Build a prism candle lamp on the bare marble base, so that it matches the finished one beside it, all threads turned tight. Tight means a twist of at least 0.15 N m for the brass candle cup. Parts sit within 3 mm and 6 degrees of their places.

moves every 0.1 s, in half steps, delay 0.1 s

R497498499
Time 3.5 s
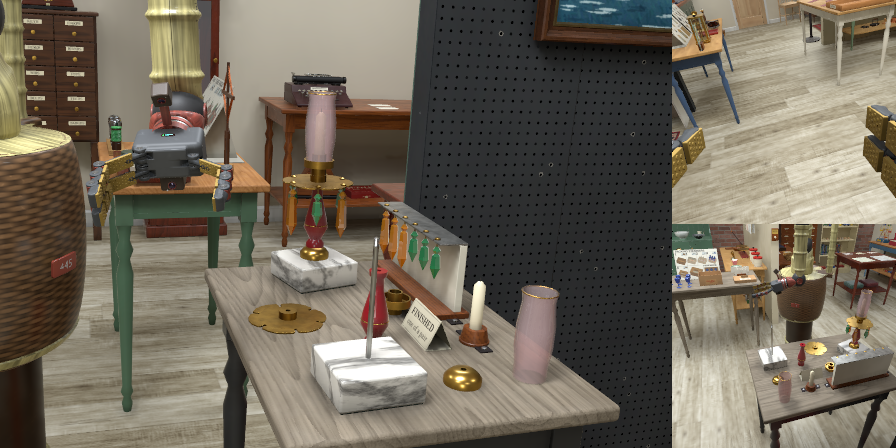C515 R448557478509527404401509493132e423435546

R497494499
R497484499e504490498
R497470499e504476498
R499458498e502464499
R497450499e497456499
R497448497e497454499
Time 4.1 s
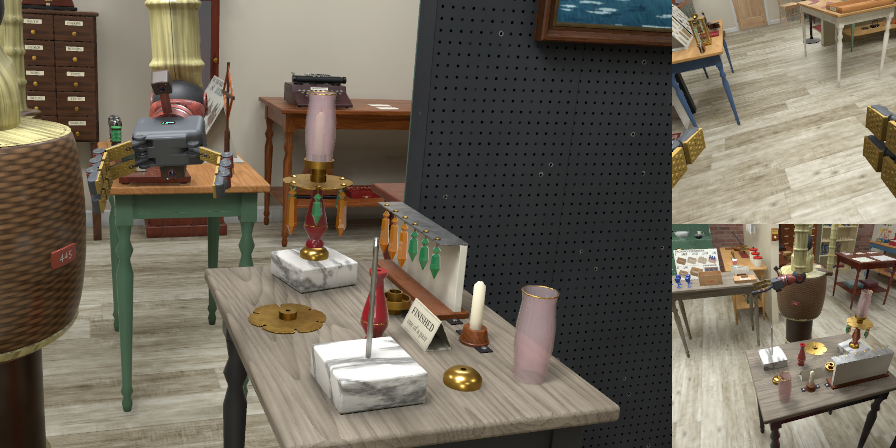C515 R448552478509527404401509493132e423429546

R497450497e500456500
R497456499e504460498
R497456499e504460500
R497456499e504462500
R497458499e505464497
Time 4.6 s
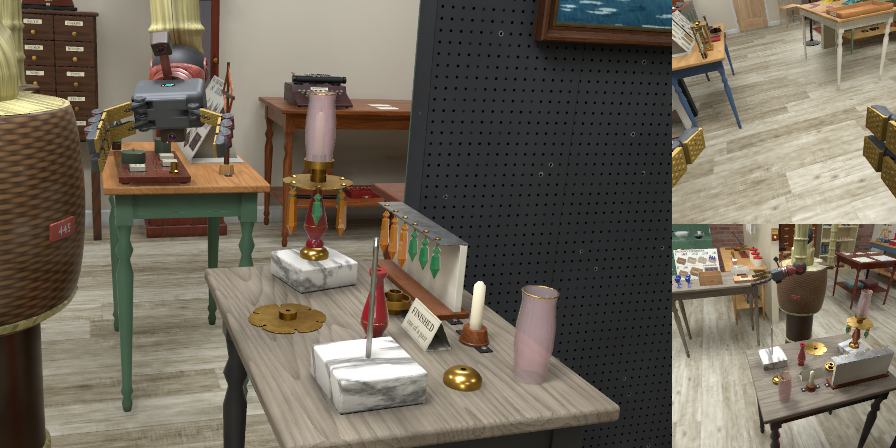C515 R448538478509527404401509493132e422415546

R497458499e505464497
R497458497e505464497
R497456497e504462498
R497458499e504462498
R497460499e504464500
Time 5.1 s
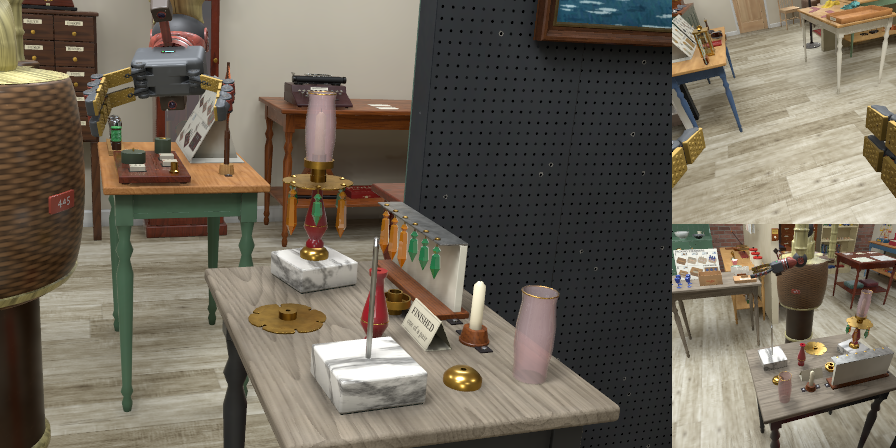C515 R448527478509527404401509493132e422404546

R497462499e506468499
R497464497e506468499
R497472497e513474499
R497484497e512488497
hold
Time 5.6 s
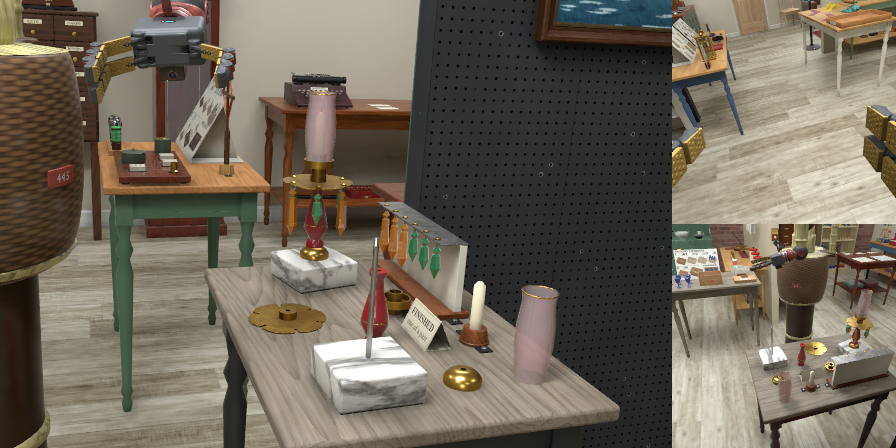C515 R448519478509527404401509493132e423397546

hold
hold
hold
hold
R497496499 B502499500
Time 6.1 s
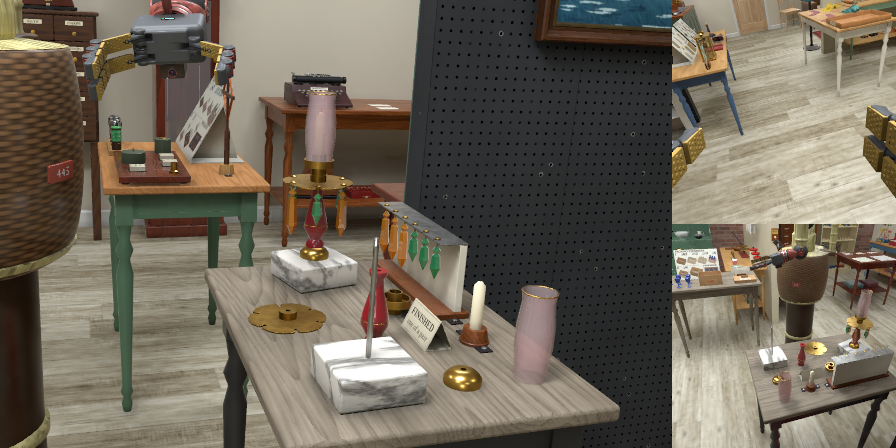C515 R448519478509527404401509493132e423397546

B506496500
B512493500
B517490500
B522487500
B527484500
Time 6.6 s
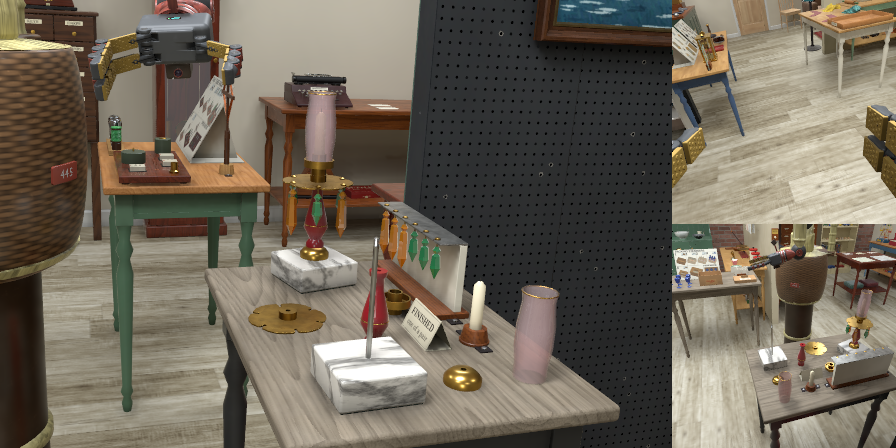C515 R452519473509527404401509493132e429397540

B532481500
B535479500
B537478500
B539477499
B540476499
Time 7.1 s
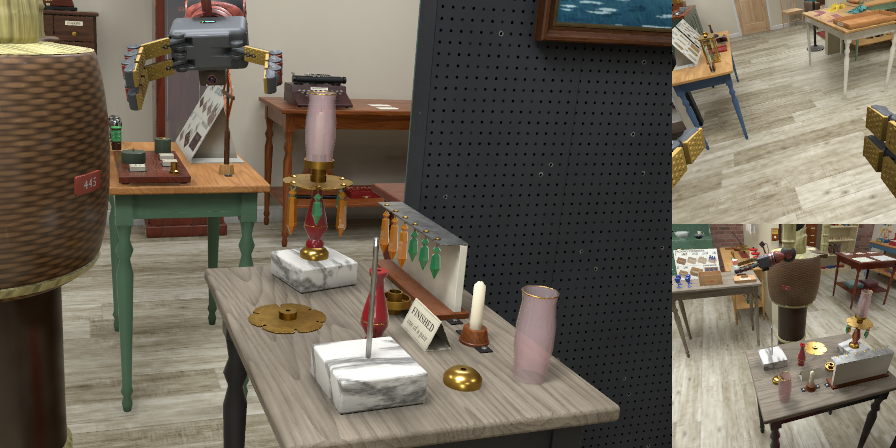C515 R467519458509527404401509493132e444397524

B540476500
B539477500
B537478500
B534480500
B531482500
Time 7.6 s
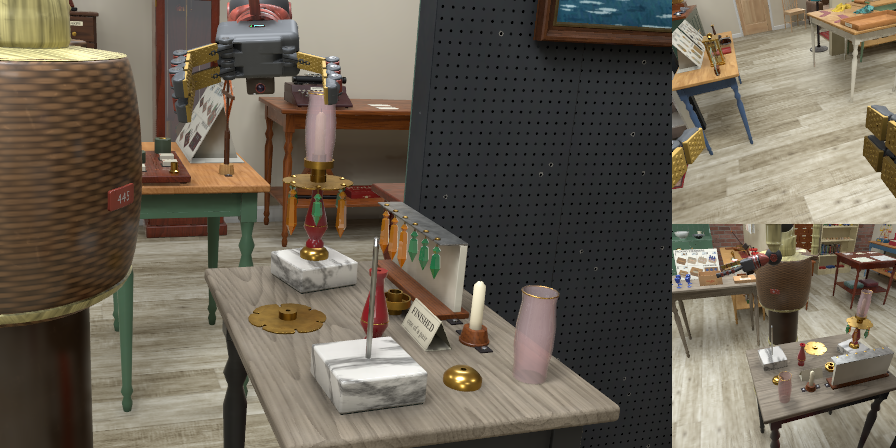C515 R483519440509527404401509493132e459397508

B527484500
B522486500
B517490500
B511493500
B505497500
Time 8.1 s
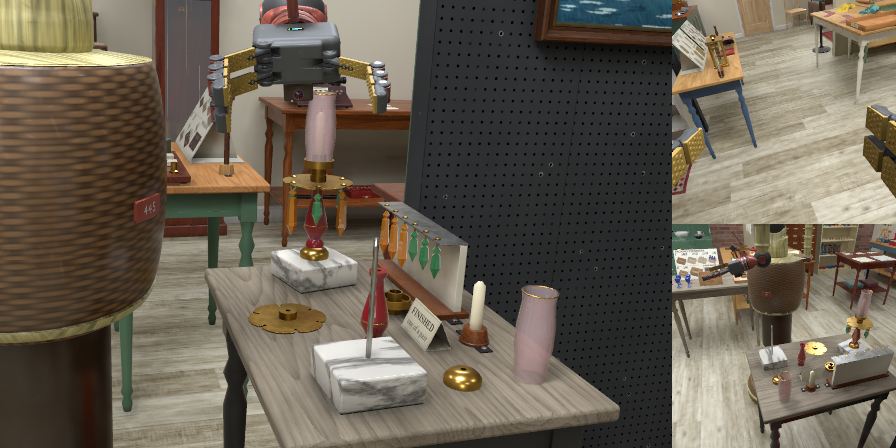C515 R492519430509527404401509493132e468396499

hold
hold
hold
hold
hold
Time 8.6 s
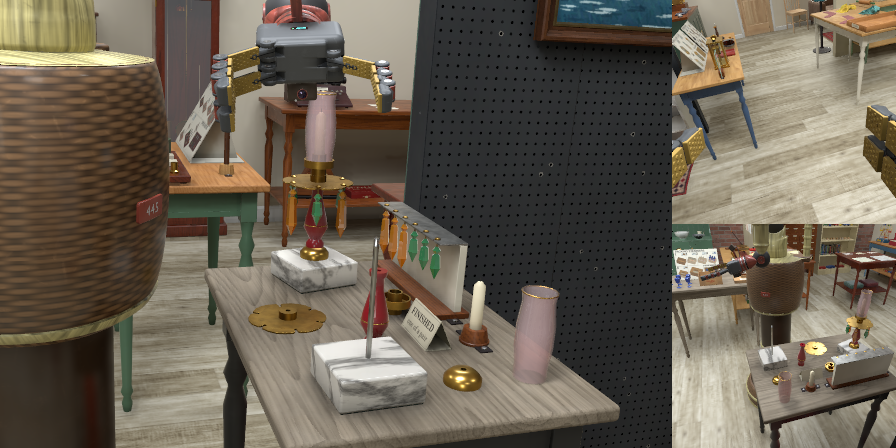C515 R493519430509527404401509493132e468397498

hold
hold
hold
hold
R493504499502502499500
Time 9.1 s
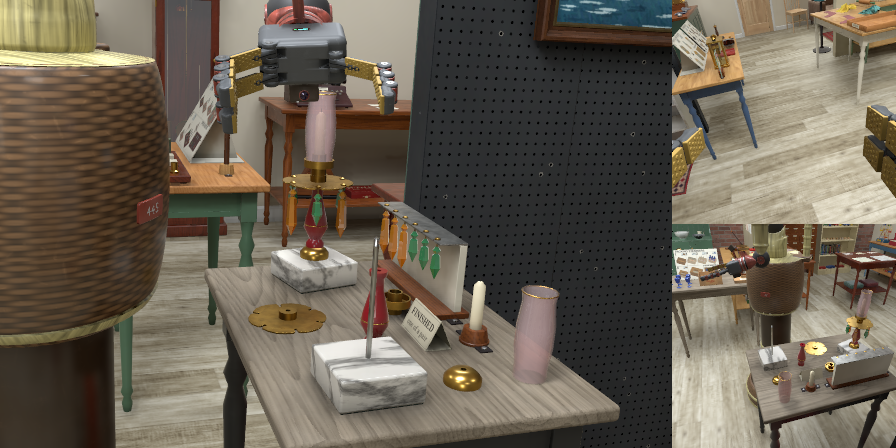C515 R493519430509527404401509493132e468397498

R486516498506506499500
R475530498513510500500
R463546502522516499500
R453560508528520498500
R446572516533526496500
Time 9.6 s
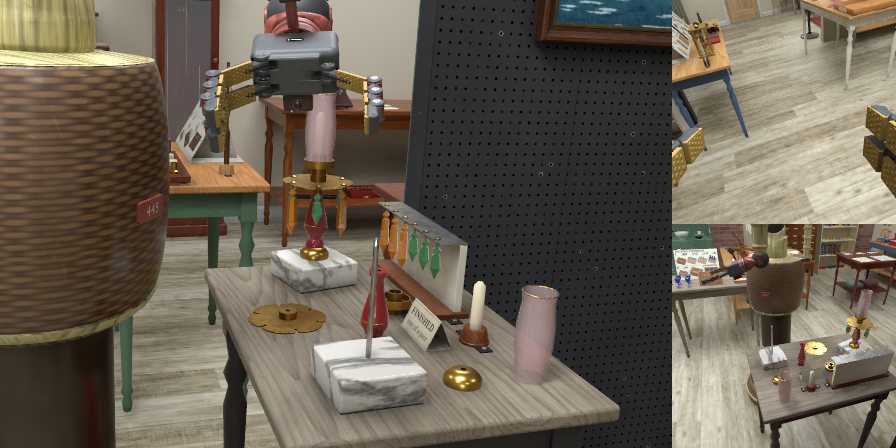C515 R487527430500538407401510503132e469398497

R443582529539530493500
R446590540545534488500
R451592556548538484500
R461592569553540480500
R478590581554542475500
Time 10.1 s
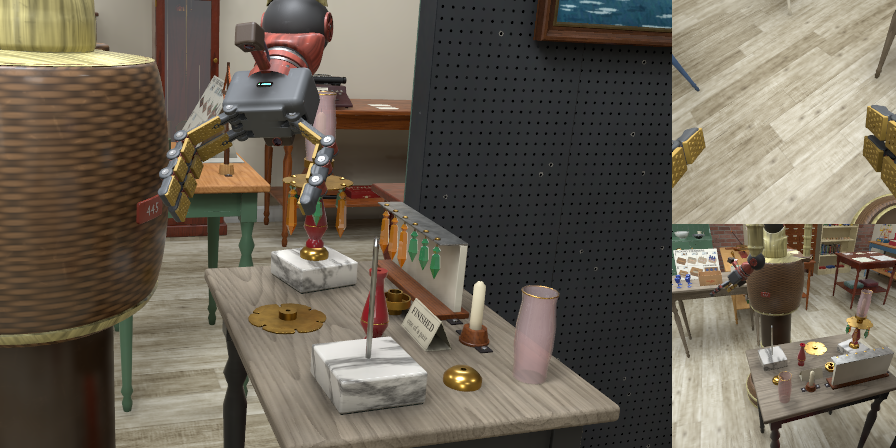C515 R474551441481569430408512537132e470399492

R497584589555544470500
R519574593552546465500
R542560591552546460500
R563542583548546456500
R580526569544546453500
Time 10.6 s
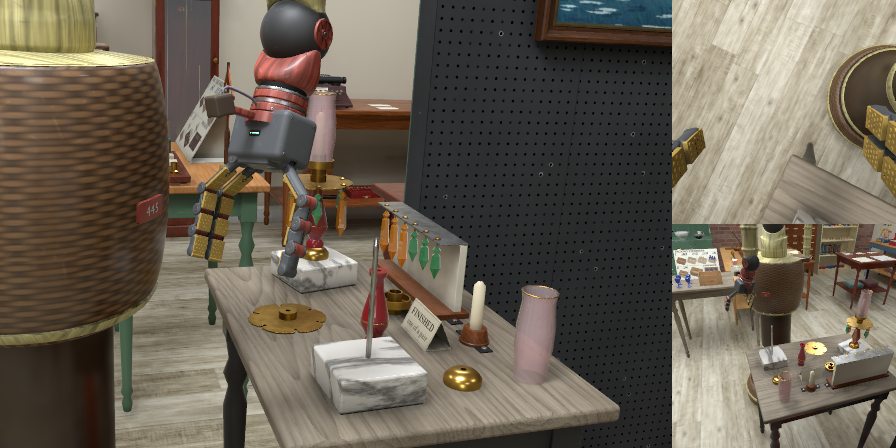C515 R479571465488596475436512576132e469401487

R592512552539544451500
R598496532534540449500
R600484516527538450500e471514480
R595474500524536452500
R592468484517534455500
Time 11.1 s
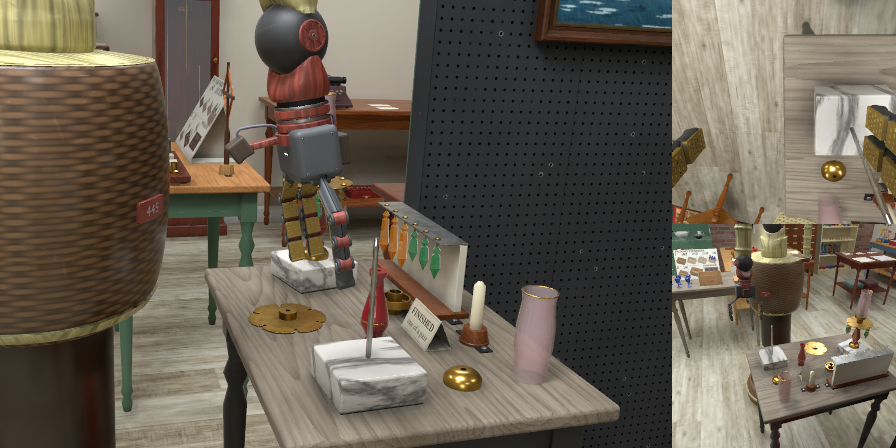C515 R503572475526597501474506596132e460404483

R578466477513528461500
R561466474509524467500
R544468475507520472500
R532474479503514479500
R519482484502508486500
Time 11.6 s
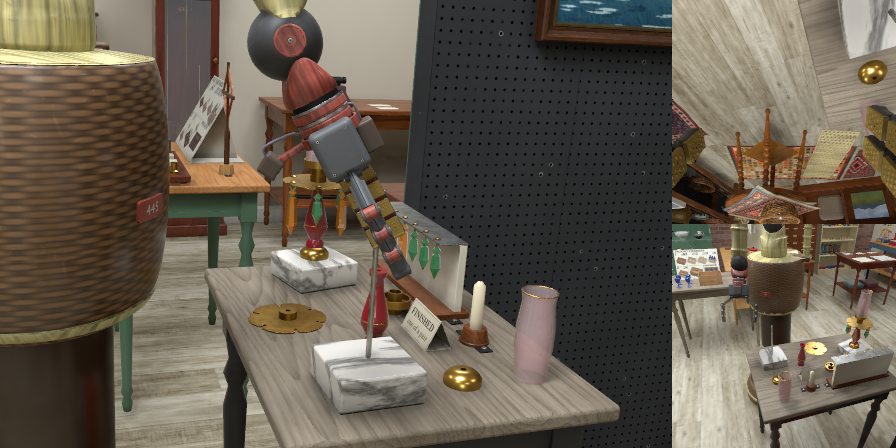C515 R521565470554584500499501600132e456406482

R507490492
hold
hold
hold
hold
hold
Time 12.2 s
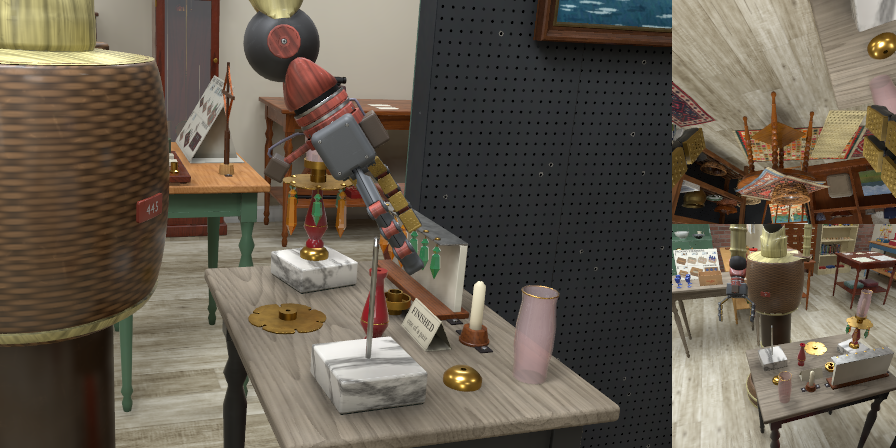C515 R523563468557582499501500600132e456406481

R496496500
R496494500
hold
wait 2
R508514516500492500460
R520530533501484502460
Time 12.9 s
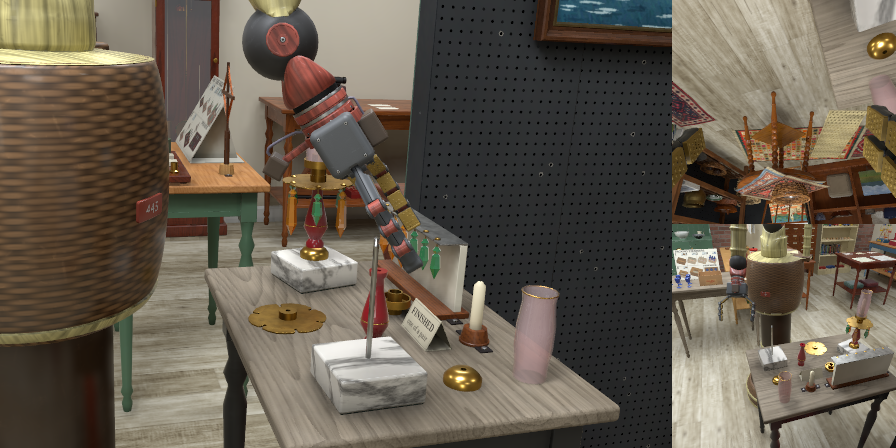C515 R523563468557582500501500600132e457407481

R534550550503474505460
R545560563503466505500
R547568573503462507500
R548568575503462507460
R543568575503462505460
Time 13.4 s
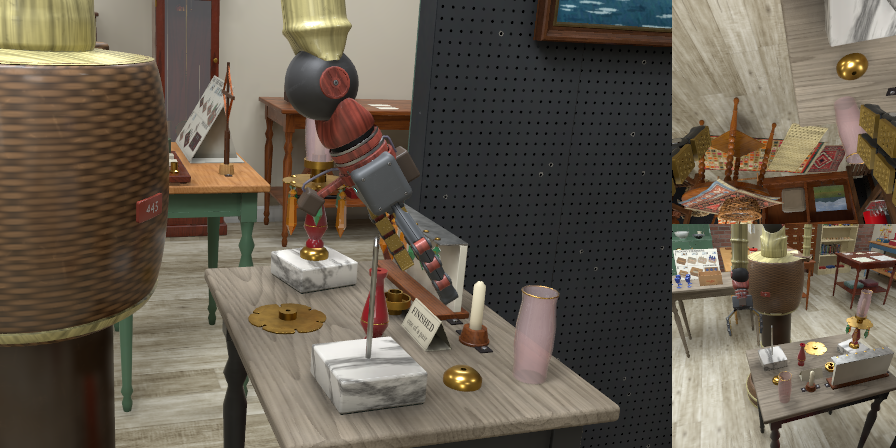C515 R534579484550585516473498596116e475420482

R538570577503462505464
R535570581501462506500
R535568581501462506500
R532566578501464506500
R526560572501468506500
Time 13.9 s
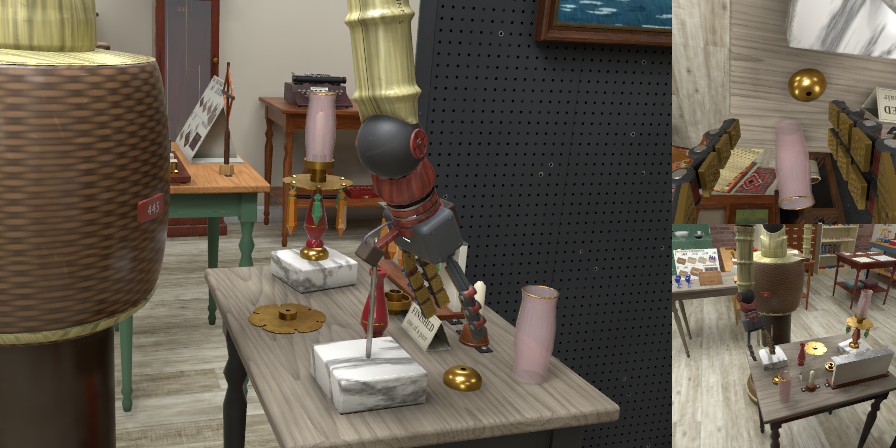C515 R545597503538588530445495583076e490435488

R517546556500474504500
R511530539501482502500
R504512518500490500500
R498500505
hold
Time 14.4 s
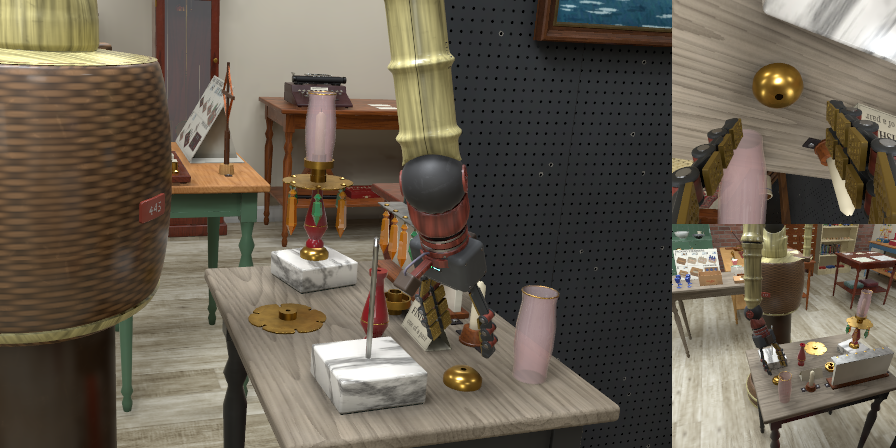C515 R550608516527589537429492570076e499446494

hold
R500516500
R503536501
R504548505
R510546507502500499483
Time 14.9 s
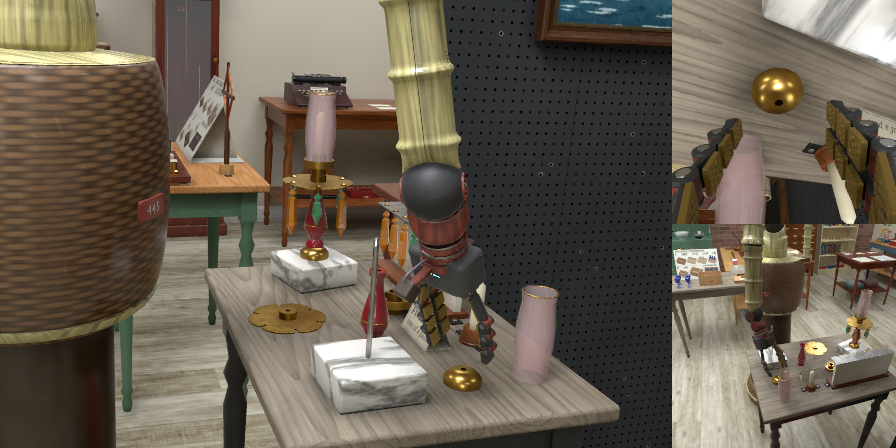C515 R550614516527589537429492570076e501453494

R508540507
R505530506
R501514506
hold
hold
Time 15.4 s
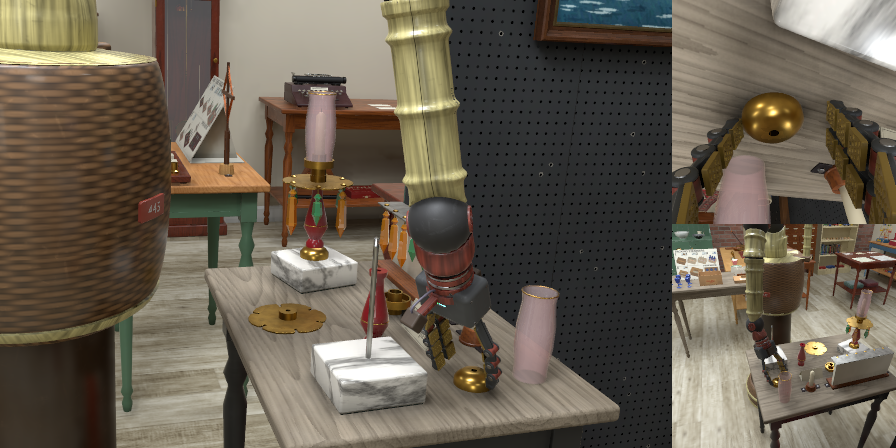C515 R553622518528589537429493570071e502460496

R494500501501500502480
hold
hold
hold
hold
